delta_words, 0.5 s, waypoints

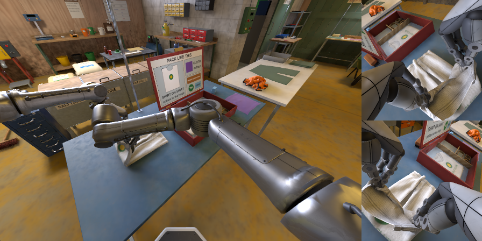R -265 497 381, -28 95 -14, 60 29 74, 0, tips 18 45 134, 25 52 135, 7 57 136, -11 52 131. L -350 498 487, -19 95 -25, -86 -28 -42, 0, tips 18 -48 134, 26 -53 135, 7 -58 136, -11 -52 131. Base. Head 0 42. Camera 649, 0 67 74, 100 0 0

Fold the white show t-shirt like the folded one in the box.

R right 10 up 17 away 8 tipnear 1 tipleft 1t505539478i494480490m499486493r500501500 L right 10 up 17 away 8 tipnear 1 tipleft 1t505463478i492521489m498515493r500499500 B500500500
